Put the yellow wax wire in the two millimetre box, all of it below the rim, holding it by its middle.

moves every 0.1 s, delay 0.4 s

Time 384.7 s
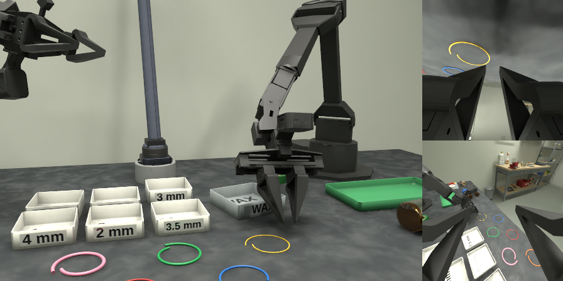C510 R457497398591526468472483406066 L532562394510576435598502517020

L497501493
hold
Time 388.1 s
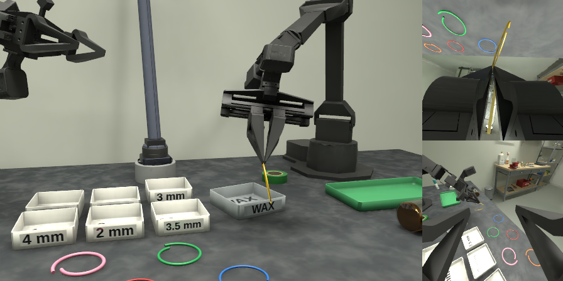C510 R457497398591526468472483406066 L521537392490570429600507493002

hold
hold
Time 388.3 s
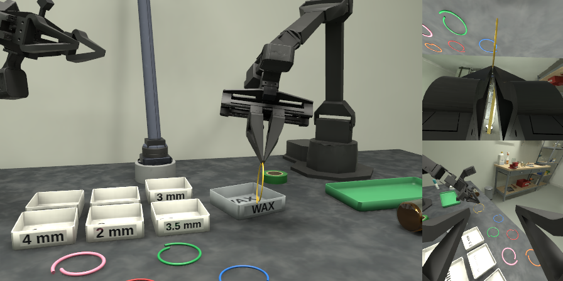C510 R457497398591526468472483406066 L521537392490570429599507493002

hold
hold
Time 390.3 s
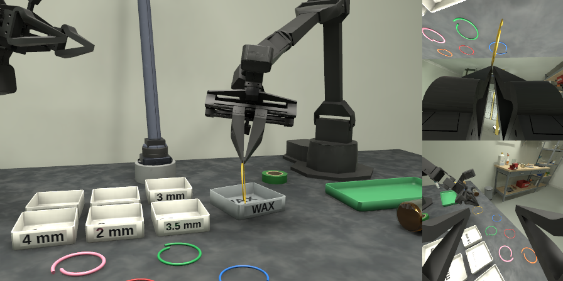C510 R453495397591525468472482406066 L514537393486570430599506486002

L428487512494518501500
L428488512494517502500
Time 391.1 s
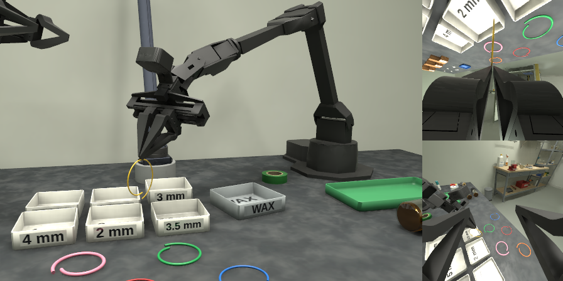C510 R444491395592525468472483405066 L470538402461566436584498446002

hold
hold
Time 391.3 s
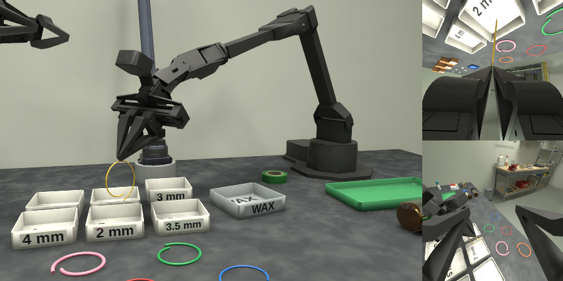C510 R444491395592525468472483405066 L461539404457566438581498441002

hold
L495486499
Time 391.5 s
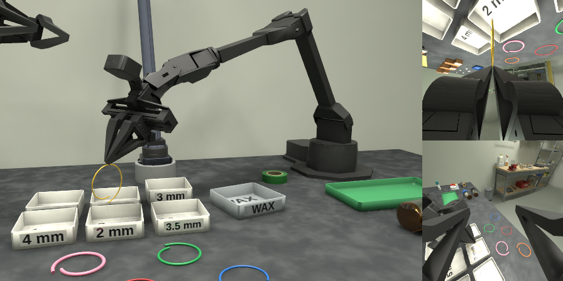C510 R444491395592525468472483405066 L457541404456565439580498440002

hold
hold
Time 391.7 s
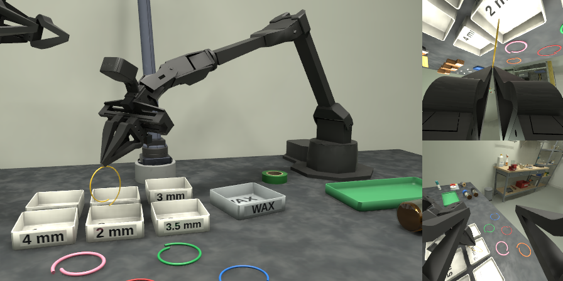C510 R444491395592525468472483405066 L456541405455565439580498439002

L495488499498501502500
L497495498499501501500
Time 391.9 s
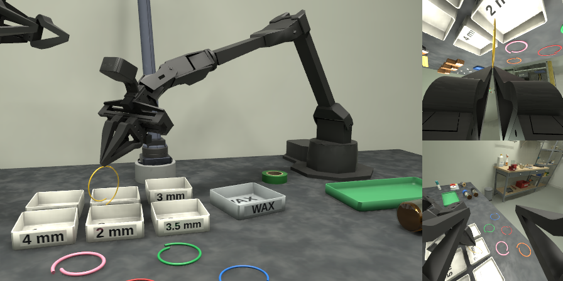C510 R444491395591525468472483405066 L456541405455565439580498439002

L499503498500501500500
L500511497501500500500
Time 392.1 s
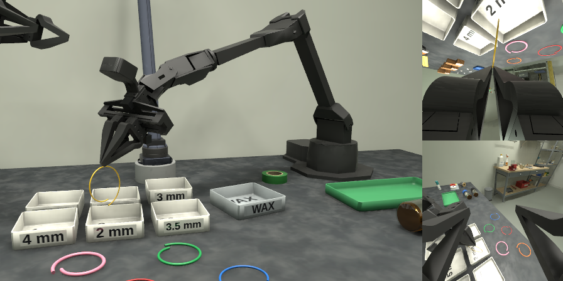C510 R444492395591525468472483405066 L456541405455565439580498439002

L501515496502500500500
L505516492502499499500
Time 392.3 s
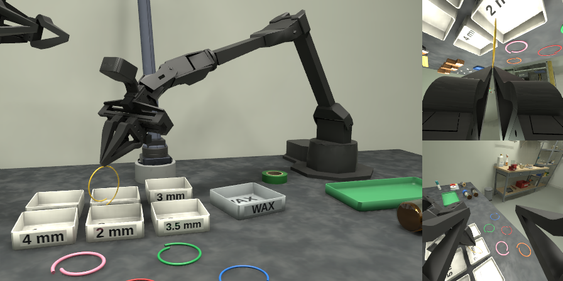C510 R444492395591525468472483405066 L456541405455565439580498439002

L511512488502497499500
L520501482500496500500
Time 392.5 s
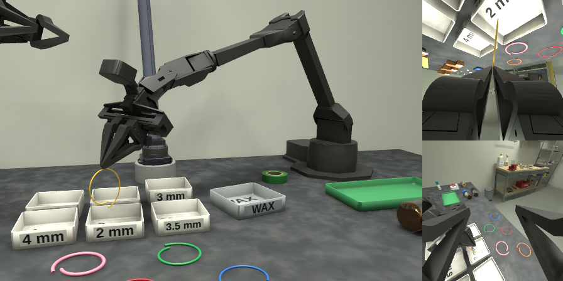C510 R444492395591525468472483405066 L455543405455566440579498439002

L527494477500494500500
L529503477501494499500
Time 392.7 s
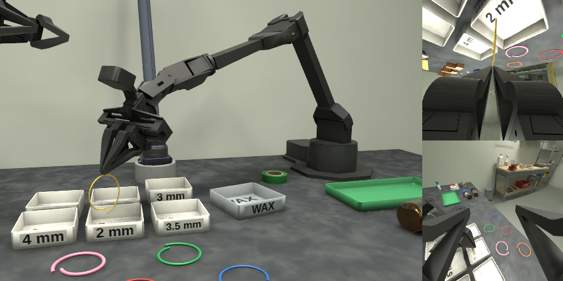C510 R444492395591525468472483405066 L455546405456567440579498439002

L525511480502494498500
L513516488502497498500
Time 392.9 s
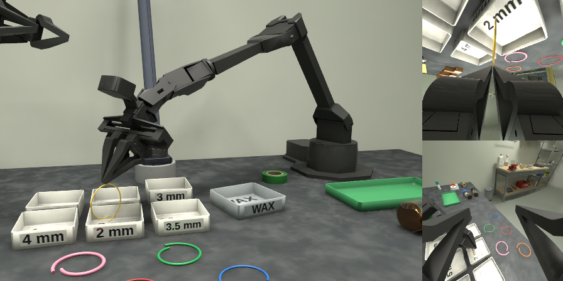C510 R444492395591525468472483405066 L456549404457569441579498439002

L500518496
L493515502501501499500
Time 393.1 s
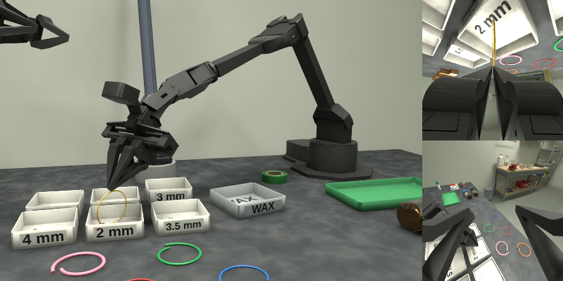C510 R444492395591525468472483405066 L460552402460570441581497441002

L490506504499502500507
L488497503
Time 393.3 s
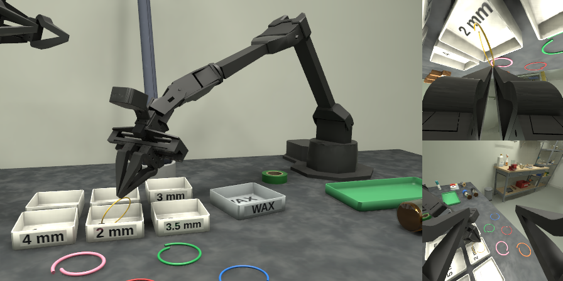C510 R444492395591525468472483405066 L464554398463571441583497444002

L488491502
L490489500498501503500
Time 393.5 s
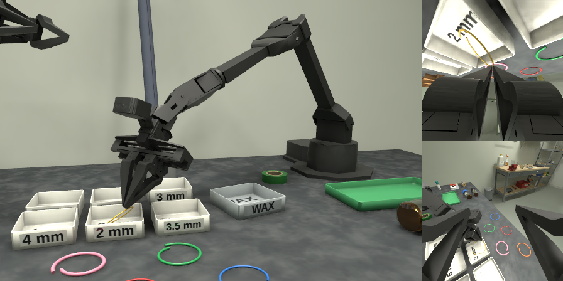C510 R444492395591525468472483405066 L466559397465573442583496445002

hold
hold
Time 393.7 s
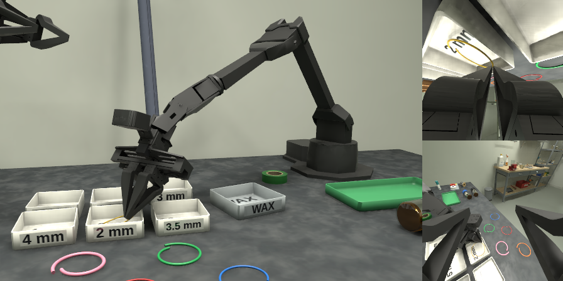C510 R444492395591525468472483405066 L466563398466575443583495445003

L495468498497500505500
L497449500495500507500
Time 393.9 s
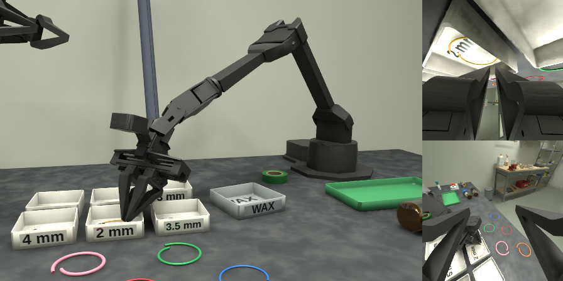C510 R444492395591525468472483405066 L465564399466575443583495444007

L501431504494501509500
L506418509493501509523
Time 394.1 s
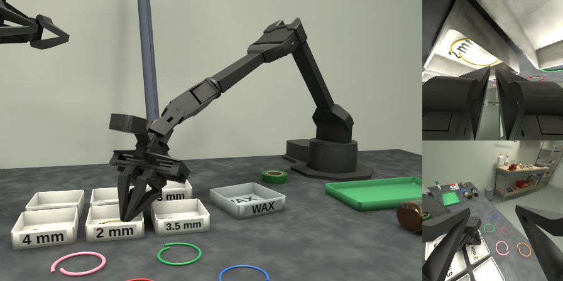C510 R444492395591525468472483405066 L465564399466575443583495444007

L512422514493501508500
L517433518494501507540
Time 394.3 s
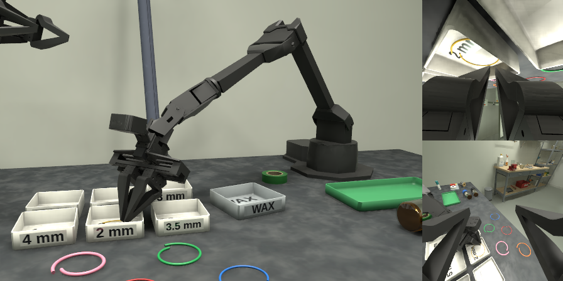C510 R444492395591525468472483405066 L465564399466575443583495444007

L516446519495501505540
L512457516496501505536
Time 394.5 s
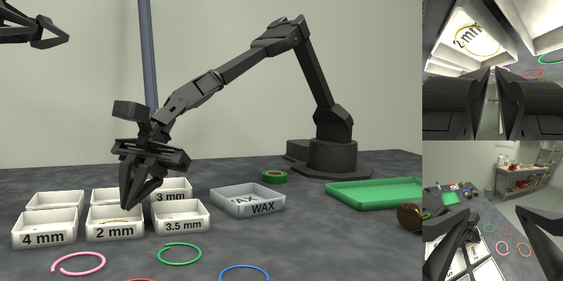C510 R444492395591525468472483405066 L466556399464573442583496444008

L506467511497501504500
hold
